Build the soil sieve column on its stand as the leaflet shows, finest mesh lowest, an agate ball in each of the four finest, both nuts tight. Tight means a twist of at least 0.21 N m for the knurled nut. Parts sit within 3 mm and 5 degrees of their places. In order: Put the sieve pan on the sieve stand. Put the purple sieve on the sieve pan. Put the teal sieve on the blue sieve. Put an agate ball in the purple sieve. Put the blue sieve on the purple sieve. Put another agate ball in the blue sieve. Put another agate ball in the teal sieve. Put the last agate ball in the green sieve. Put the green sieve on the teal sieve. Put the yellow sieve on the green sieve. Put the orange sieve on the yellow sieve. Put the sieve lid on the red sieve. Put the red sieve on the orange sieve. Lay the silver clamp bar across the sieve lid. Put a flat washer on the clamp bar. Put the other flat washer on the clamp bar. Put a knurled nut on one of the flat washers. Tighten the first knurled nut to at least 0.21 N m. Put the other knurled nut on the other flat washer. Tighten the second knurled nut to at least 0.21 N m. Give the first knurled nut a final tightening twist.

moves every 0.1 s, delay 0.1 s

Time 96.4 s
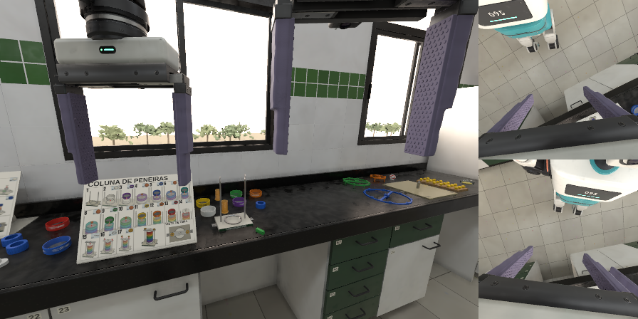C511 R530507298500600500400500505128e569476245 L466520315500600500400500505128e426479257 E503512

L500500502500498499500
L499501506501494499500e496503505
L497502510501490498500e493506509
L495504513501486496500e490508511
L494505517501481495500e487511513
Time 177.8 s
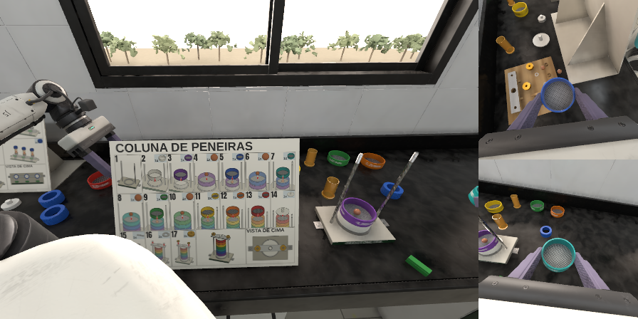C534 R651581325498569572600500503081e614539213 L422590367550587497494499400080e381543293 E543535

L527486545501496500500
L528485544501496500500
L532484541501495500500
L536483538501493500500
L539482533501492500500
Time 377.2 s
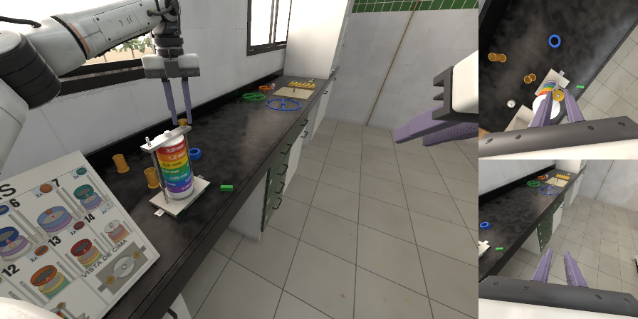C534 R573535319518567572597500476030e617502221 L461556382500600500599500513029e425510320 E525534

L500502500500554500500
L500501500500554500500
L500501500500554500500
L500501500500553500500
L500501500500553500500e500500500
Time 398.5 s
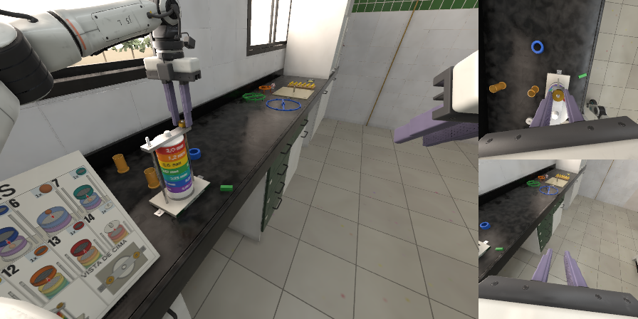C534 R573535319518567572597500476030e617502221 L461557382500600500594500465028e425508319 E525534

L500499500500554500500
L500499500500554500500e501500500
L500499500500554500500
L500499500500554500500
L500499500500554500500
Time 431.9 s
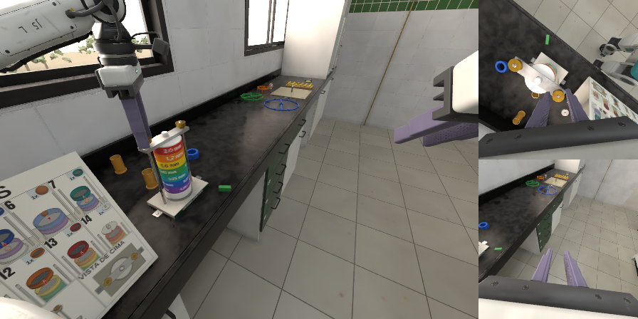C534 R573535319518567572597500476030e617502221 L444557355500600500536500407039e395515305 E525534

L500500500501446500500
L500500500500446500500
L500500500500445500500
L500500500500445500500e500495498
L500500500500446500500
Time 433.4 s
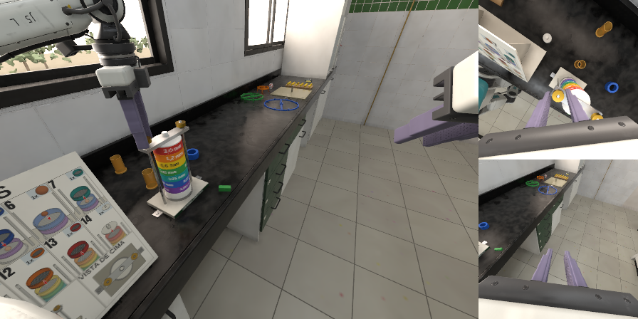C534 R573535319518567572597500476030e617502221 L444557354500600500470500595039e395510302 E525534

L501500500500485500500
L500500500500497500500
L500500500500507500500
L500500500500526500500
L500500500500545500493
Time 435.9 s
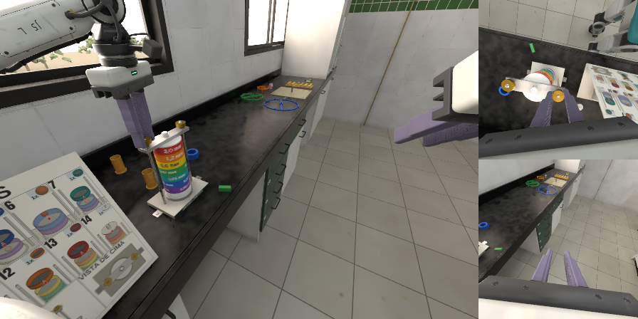C534 R573536319518567572597500476030e617502221 L444557354500600500473500404028e394515305 E525534

L500499500500554500500
L500499500500554500500e501501501
L500499500500554500500
L500499500500554500500
L500499500500554500500e501501502
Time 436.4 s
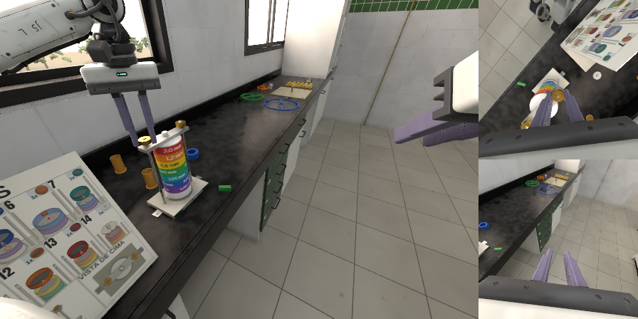C534 R573535319518567572597500476030e617502221 L444557354500600500404500472028e394516305 E525534

L500499500500551500510
L500499500500534500500
L500499500500516500500
hold
hold
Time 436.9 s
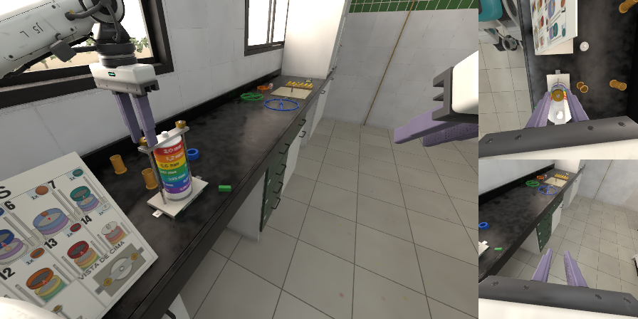C534 R573536319518567572597500476030e617502221 L444557355500600500410500544038e394518306 E525534

hold
hold
hold
L500500500500478500500
L500500500500455500500e500496498
L500500500500446500500
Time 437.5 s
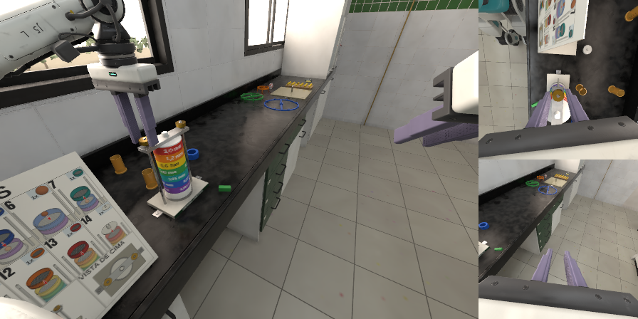C534 R573536319518567572597500476030e617502221 L444557354500600500402500522038e394518306 E525534

L500499500500445500500
L500500500500445500500
L500500500500446500500e500495498
L500500500500446500500
L500500500500445500500
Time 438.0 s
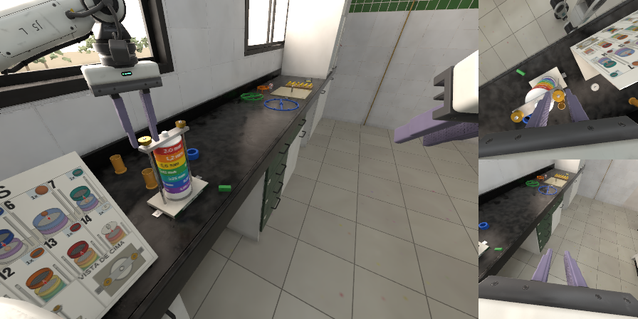C534 R573535319518567572597500476030e617502221 L444557354499600500430500428038e395516305 E525534

L500500500500445500500
L500500500500446500500e499496497
L500500500500446499500
L500500500500446500500
L500500500500445500500
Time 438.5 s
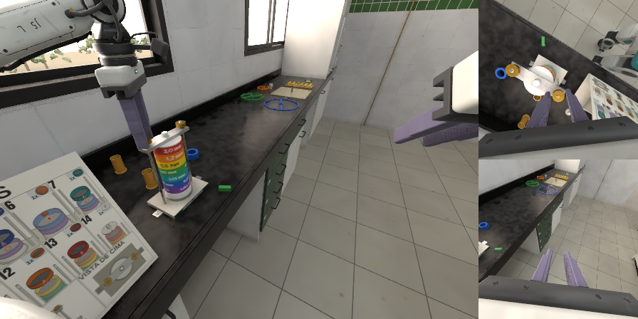C534 R573536319518567572597500476030e617502221 L444557355500600500526500403038e394514304 E525534

L500500500500445500500e499496497
L500500500500446500500
L500500500500446500500
L500500500500445500500
L500500500500445500500e500495497
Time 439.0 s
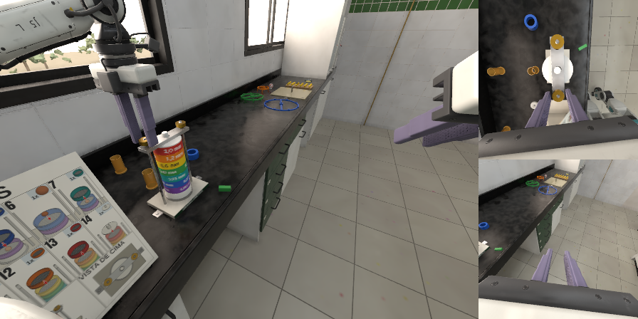C534 R573536319518567572597500476030e617502221 L444557354500600500596500472038e394513304 E525534

L500500500500446501500
L500499500500446501500
L500500500500446500500
L500500500500445500500e500495497
L500500500500445500500
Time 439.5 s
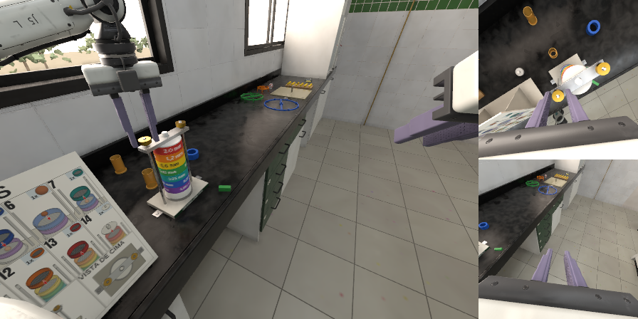C534 R573535319518567572597500476030e617502221 L444557354500600500574500568038e395511303 E525534

L500500500500446500500
L500500500500446500500
L500500500500445500500
L500500500500445501500
L500500500500449500484
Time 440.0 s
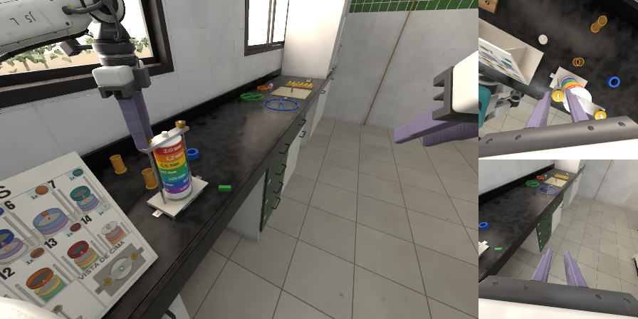C534 R573535319518567572597500476030e617502221 L444557354500600500480500598038e395509302 E525534

L501500500500466500500e501494497
L500500500500485500500e502491496
L500500500500498500500
L500500500500507500500
L500500500500526500500e499508505
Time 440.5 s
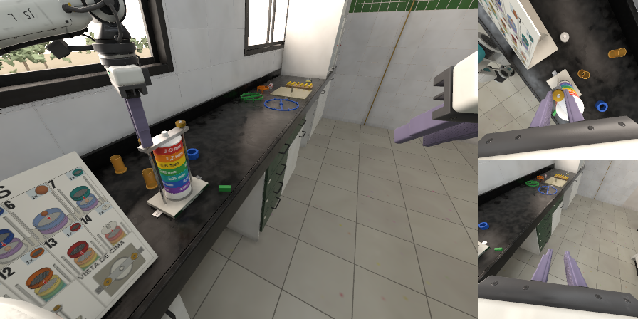C534 R573535319518567572597500476030e617502221 L444557355500600500443500582028e395507300 E525534

L500500500500544500493
L500500500500553500504
L500500500500554500500
L499500500500554500500e500502501
L499500500500554500500
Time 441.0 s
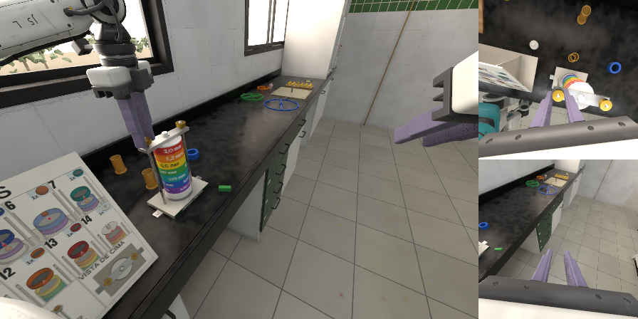C534 R573536319518567572597500476030e617502221 L445557354500600500525500597028e394511302 E525534

L500500500500554500500
L500500501500554500500
L500500501500554500500e500501501
L500500501500554500500
L500500501500554500500e501500501
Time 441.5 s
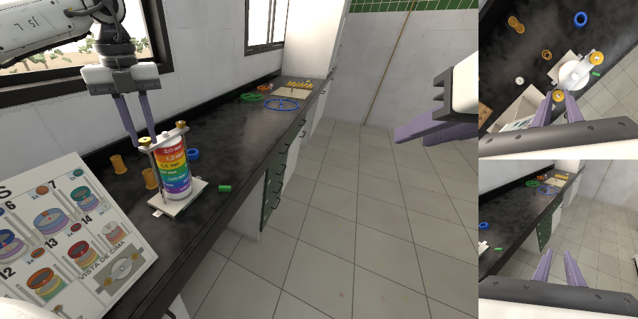C534 R573536319518567572597500476030e617502221 L444557354500600500598500520028e394513303 E525534

L500500501500554500500
L500500501500554500500e500500500
L500500501500554500500
L500500501500554500500
L500499501500554500500
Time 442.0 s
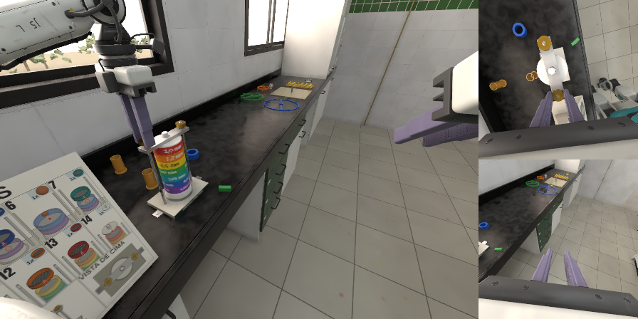C534 R573536319518567572597500476030e617502221 L444557354500600500575500434028e394513304 E525534

L501499501500554500500e500501500
L501499501500554500500
L501499500500554500500
L501499500500555499500
L501499500500555499500e499502500
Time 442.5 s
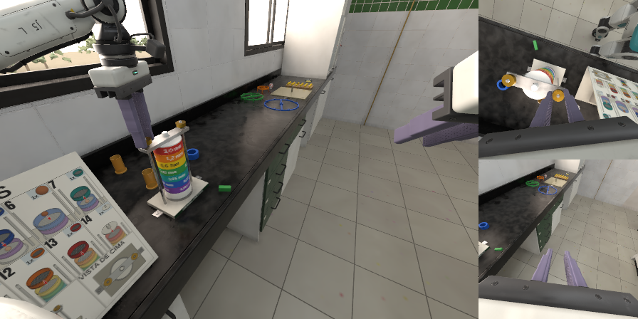C534 R573536319518567572597500476030e617502221 L444557354499600500484500401028e395515304 E525534

L501499500500554500500
L501499500500554500500
L501499500500554500500e501500501
L500499500500554500500
L500499500500554500500
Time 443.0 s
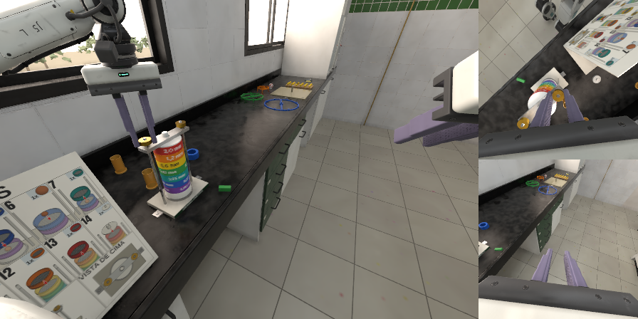C534 R573536319518567572597500476030e617502221 L444557354500600500407500462028e394516305 E525534

L500499500500554500500
L500499500500551500510
L500499500500534500500e501497500
L500499500500516500500
hold
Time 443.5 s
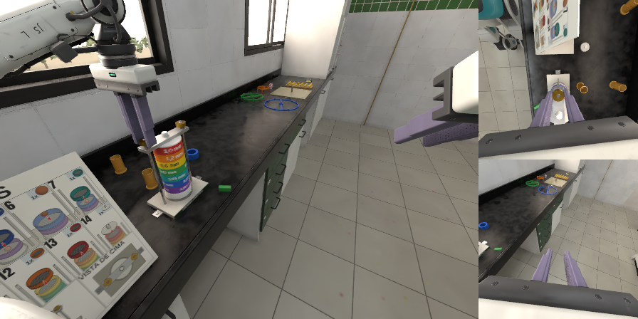C534 R573536319518567572597500476030e617502221 L444557355500600500409500542030e394517305 E525534

hold
hold
hold
L500500499500501500500
hold
L500500500
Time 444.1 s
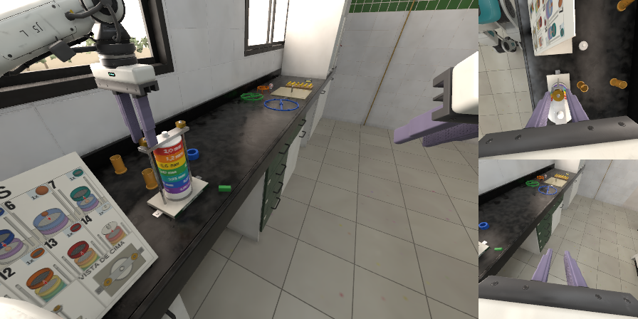C534 R573536319518567572597500476030e617502221 L444557354500600500410500545038e394517305 E525534

hold
L500500500500487500500
L500500500500465500500
L500500500500451500500
L500500500500446500500
L500500500500445500500e500496498
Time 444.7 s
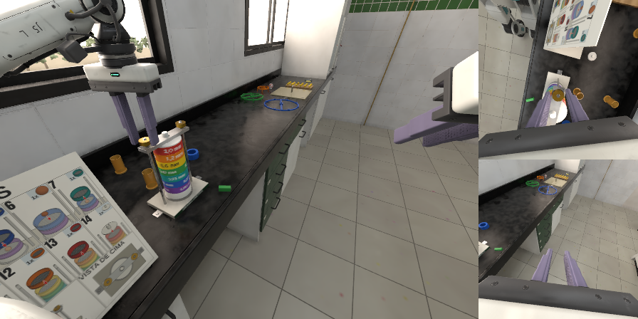C534 R573536319518567572597500476030e617502221 L444557354500600500400500502038e394517305 E525534

L500500500500446500500
L500500500500446500500
L500500500500445500500
L500500500500445499500e500495498
L500500500500445499500
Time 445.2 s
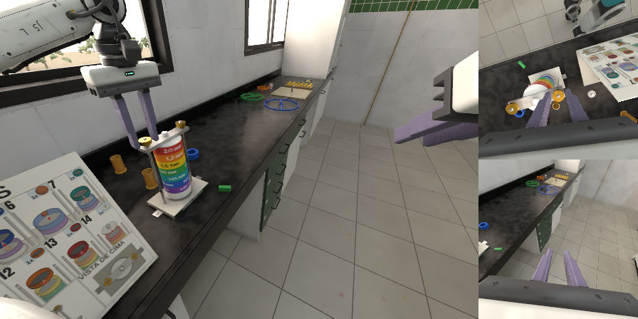C534 R573535319518567572597500476030e617502221 L444557354499600500456500410038e395515305 E525534

L500500500500445500500
L500500500500446500500
L500500500500446500500e500496498
L500500500500445500500
L500499500500445500500
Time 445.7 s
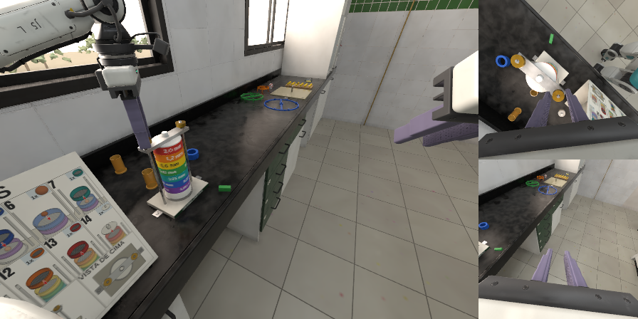C534 R573536319518567572597500476030e617502221 L444557354500600500545500411038e394514304 E525534

L500500500500446500500
L500500500500446500500e500495497
L500500500500445500500
L500499500501445500500
L500500500500446501500
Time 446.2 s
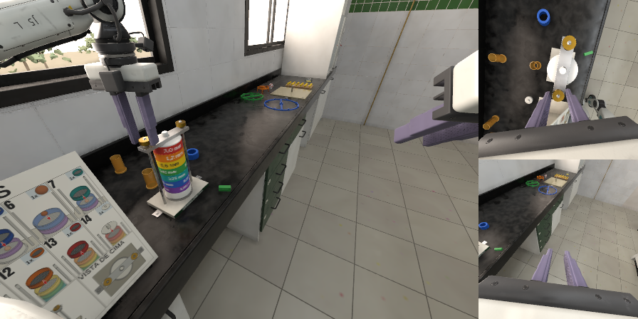C534 R573535319518567572597500476030e617502221 L444557354500600500600500503038e394512303 E525534

L500501500500446500500e501494498
L500500500500445500500
L500499500500445500500
L500500500500445500500
L500500500500446500500
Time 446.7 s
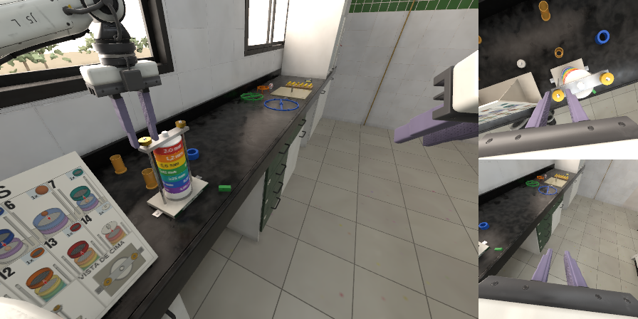C534 R573535319518567572597500476030e617502221 L444557354500600500549500587038e395510302 E525534

L500500500500446500500
L500500500500445500500
L500500500500445500500
L501500500500457500484e501494498
L501500500500476500500e503486494
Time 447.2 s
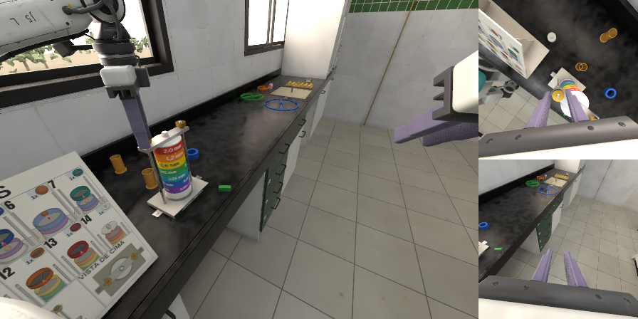C534 R573535319518567572597500476030e617502221 L444557354500600500459500591038e395509302 E525534

L500500500
L499500500500501500500
L500500500499516500500e499507504
L500500500499537500500
L499500500500550500494
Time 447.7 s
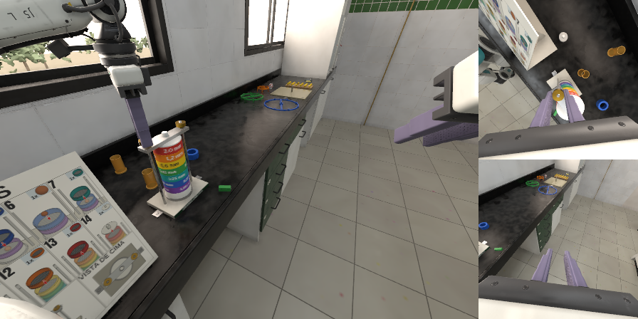C534 R573535319518567572597500476030e617502221 L445557355500600500449500586028e395507301 E525534

L499500500500553500500
L499500500500554500500
L499500500500554500500
L499500500500554500500
L499500501500554500500
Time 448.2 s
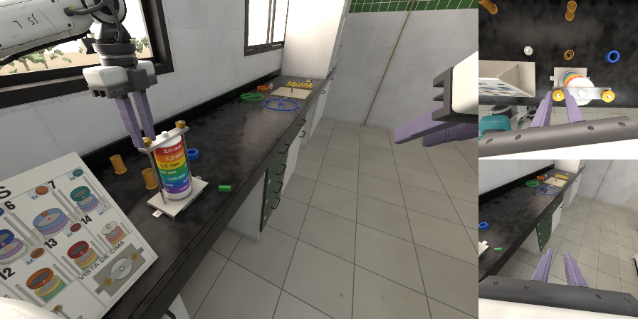C534 R573536319518567572597500476030e617502221 L445557354500600500543500590028e394511303 E525534

L499500501500554500500
L500500501500554500500e500500500
L500500501500554500500
L500500501500554500500e501498500
L500500501500554500500
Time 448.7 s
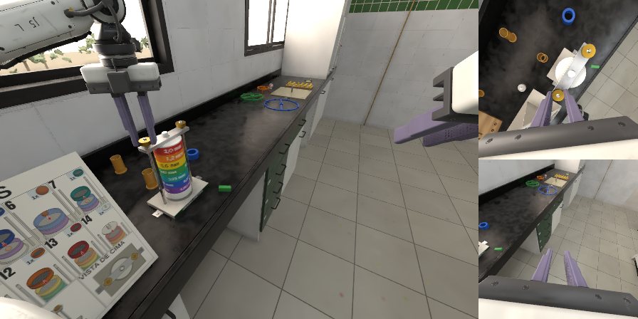C534 R573536319518567572597500476030e617502221 L444557354500600500599500511028e394513304 E525534

L500500501500554500500
L500500501500554500500
L500500501500554500500e500502501
L501500501500554500500
L501500501500554500500
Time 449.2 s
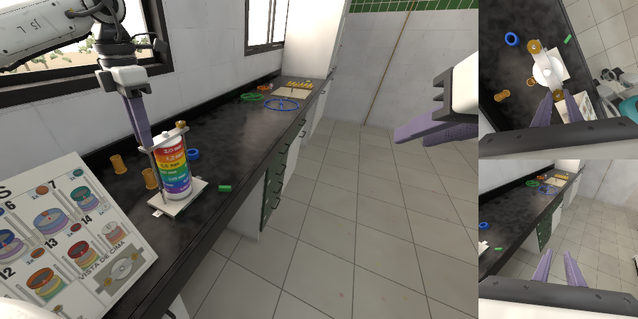C534 R573536319518567572597500476030e617502221 L444557354500600500561500421028e394514304 E525534

L501500501500555499500e500502501
L501500500500555499500
L501500500500554500500
L501500500500554500500
L501500500500554500500e501500501
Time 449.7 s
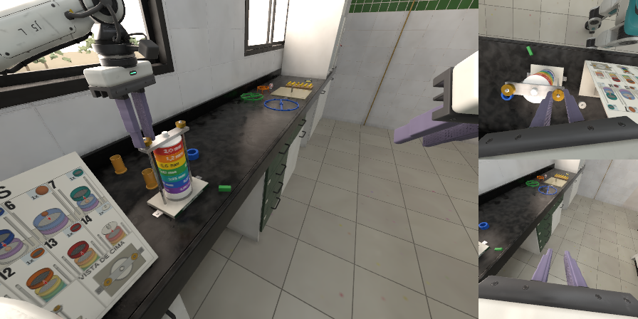C534 R573536319518567572597500476030e617502221 L444557354500600500464500407028e394516305 E525534

L501500500500554500500
L501500500499554500500
L501499500499554500500
L500499499500554500500e500500500
L500499499500554500500
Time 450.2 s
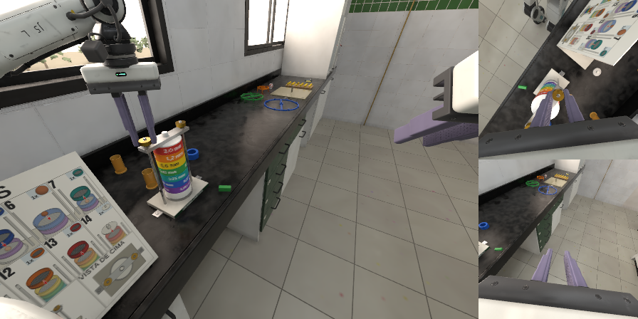C534 R573535319518567572597500476030e617502221 L444557355500600500402500481028e395517306 E525534

L500499499500544500510
L500499499500525500500
L500499499500510500500
hold
hold
